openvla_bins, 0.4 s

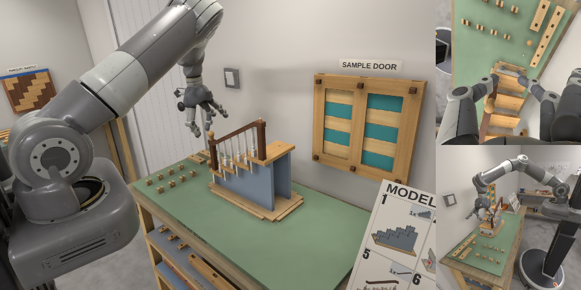R -60 -64 1137, 13 89 43, 55 -43 71, 39, tips 0 -32 176, 30 124 158, 0 30 178, -30 124 157. Base. Camera 647, -11 -91 -41

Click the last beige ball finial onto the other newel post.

135 167 204 133 155 140 66 128 128 128 128 129 127 128 128 128 128 128 128 128 128 128
